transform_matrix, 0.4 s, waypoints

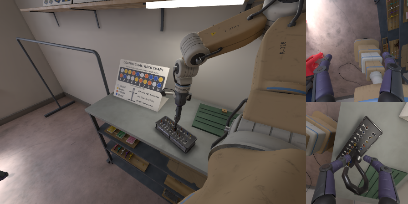R 282 -424 961, 0 0 -100, 53 -85 0, 32, tips 0 -24 146, 0 24 147. L 400 178 1058, 0 0 -100, 0 -100 0, 126, tips 0 75 146, 0 -74 147. Base. Head -45 36. Camera 87 -64 1334, 57 -57 -59, -71 -71 0
right matrix: 0.850 0.527 0.001 0.282 0.527 -0.850 0.001 -0.424 0.001 -0.001 -1.000 0.961; gripper: 0.032; thumb: 0.000 -0.024 0.146; index: 0.000 0.024 0.147
left matrix: 1.000 0.000 0.000 0.400 0.000 -1.000 0.001 0.178 0.000 -0.001 -1.000 1.058; gripper: 0.126; thumb: 0.000 0.075 0.146; index: 0.000 -0.074 0.147
base: 0.000 0.000 0.000
head: -0.785 0.630

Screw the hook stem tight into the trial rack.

right matrix: 0.851 0.525 0.001 0.282 0.525 -0.851 0.001 -0.424 0.001 -0.001 -1.000 0.961; gripper: 0.022; thumb: 0.000 -0.020 0.146; index: 0.000 0.018 0.147
